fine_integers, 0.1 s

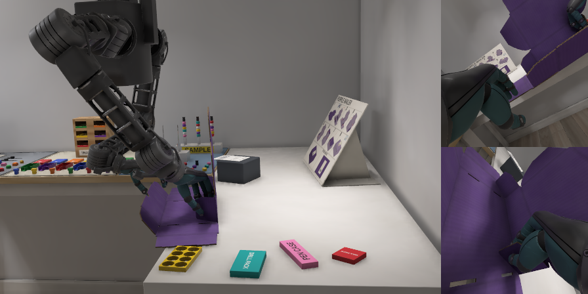R 326 -412 30, 33 4 -94, 37 92 16, 0, tips 11 34 122, 21 46 124, 4 46 123, -11 45 120. L 122 -123 14, 54 2 -84, -84 -6 -54, 43, tips 15 -18 124, 21 -76 125, 4 -76 125, -13 -77 122. Base. Camera 565 -1689 422, -14 98 -17, 99 13 -5
32588,-41228,3040,5688,27547,1475,0,1149,3399,12218,2061,4618,12424,403,4578,12285,-1140,4532,12040,12165,-12316,1404,-19553,18366,-5535,4256,1487,-1798,12409,2083,-7551,12513,394,-7557,12509,-1256,-7658,12200,0,0,0

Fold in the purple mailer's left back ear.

32659,-40984,2392,5656,27620,1498,0,1858,6208,11040,1782,2774,11429,479,4016,11983,-1109,4345,11952,12399,-12102,-885,-19088,18549,-5642,4233,1498,-1769,12413,2079,-7546,12515,396,-7612,12521,-1253,-7670,12201,-13,-5,0
